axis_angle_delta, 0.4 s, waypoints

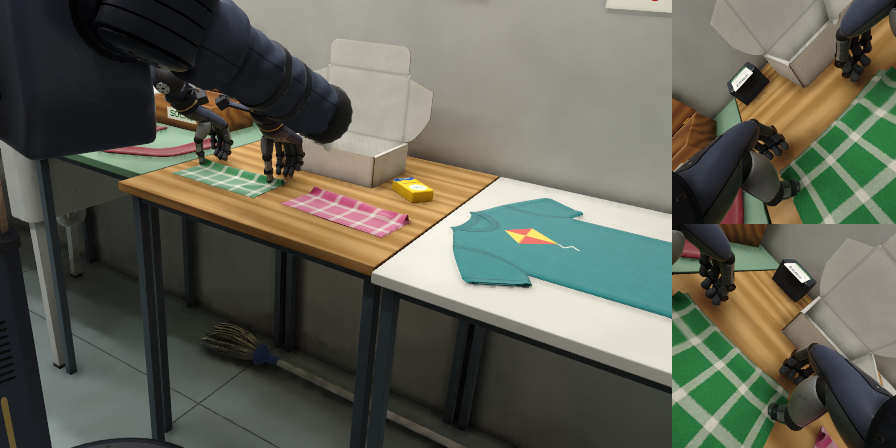R 552 175 24, 0 0 -100, 89 45 0, 45, tips 15 16 124, 21 76 125, 4 76 125, -13 73 122, -28 77 110. L 505 362 24, 0 0 -100, -100 -5 0, 46, tips 15 -16 125, 21 -78 125, 4 -75 126, -13 -76 122, -27 -78 109. Base. Camera -253 -834 445, 65 65 -39, 72 -69 6

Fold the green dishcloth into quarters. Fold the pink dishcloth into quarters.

right position: 0.4 -3.3 3.7; rotation: 0.00 -0.01 1.00 10.8; gripper: 4.7; thumb: 0.0 -0.1 0.0; index: 0.0 0.1 0.0; middle: 0.0 0.0 0.0; ring: 0.0 0.5 0.0; little: 0.0 0.2 0.0
left position: -0.1 -1.7 3.5; rotation: 0.00 -0.01 -1.00 11.5; gripper: 4.6; thumb: 0.0 0.0 0.0; index: 0.0 0.1 0.0; middle: 0.0 -0.2 0.0; ring: 0.0 -0.1 0.0; little: -0.1 -0.2 0.0
base: 0.0 0.0 0.1
